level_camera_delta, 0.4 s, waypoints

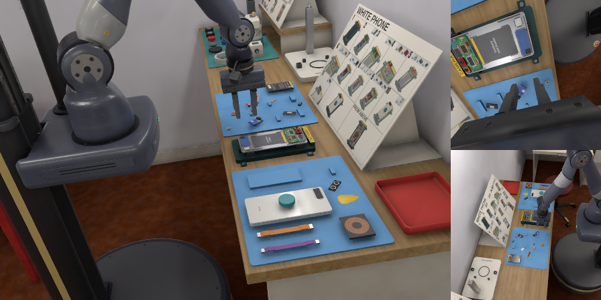R -5 524 1009, 1 100 0, -99 1 -11, 34. Base. Camera 593, -6 53 84, 99 12 0

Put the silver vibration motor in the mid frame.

R446526527500500501500 B500500500
